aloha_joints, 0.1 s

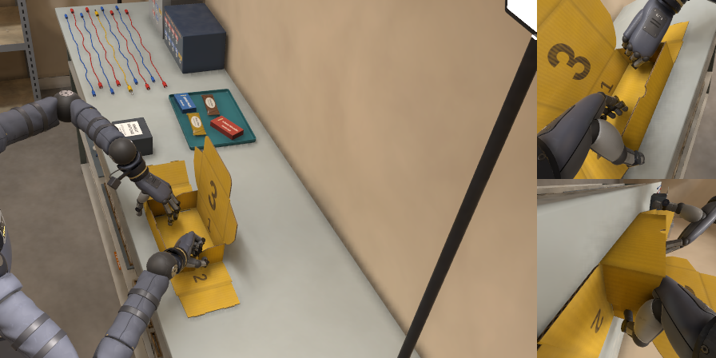R joints 44 46 -47 108 57 -42 -60, 610 -139 29, 81 0 -59, 0 100 0, 0, tips 12 35 107, 20 49 107, 7 45 59, -10 43 56, -22 42 50. L joints 82 35 -82 110 63 -69 42, 517 41 47, -4 2 -100, -82 58 4, 79, tips 15 1 125, 21 -94 126, 4 -94 125, -13 -94 122, -27 -92 108. Torso joints 613. Base. Camera 214 -1194 1260, 36 68 -64, 92 -39 10
[1.437, 0.617, -1.436, 1.925, 1.099, -1.201, 0.740, 0.83, 0.015, 0.001, 0.125, 0.021, -0.094, 0.126, 0.004, -0.094, 0.125, -0.013, -0.094, 0.122, -0.027, -0.092, 0.108, 0.761, 0.811, -0.829, 1.893, 1.000, -0.728, -1.050, 0.00, 0.012, 0.035, 0.107, 0.020, 0.049, 0.107, 0.007, 0.045, 0.059, -0.010, 0.043, 0.056, -0.022, 0.042, 0.050, 0.613, 0.000, 0.000, 0.000]

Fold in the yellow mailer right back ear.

[1.513, 0.611, -1.401, 1.926, 1.195, -1.261, 0.730, 0.79, 0.015, -0.002, 0.125, 0.021, -0.092, 0.126, 0.004, -0.090, 0.125, -0.013, -0.090, 0.122, -0.027, -0.091, 0.108, 0.756, 0.800, -0.843, 1.857, 1.017, -0.712, -1.079, 0.00, 0.020, 0.055, 0.096, 0.023, 0.036, 0.096, 0.006, 0.045, 0.063, -0.010, 0.043, 0.056, -0.021, 0.042, 0.051, 0.609, 0.000, 0.000, 0.000]
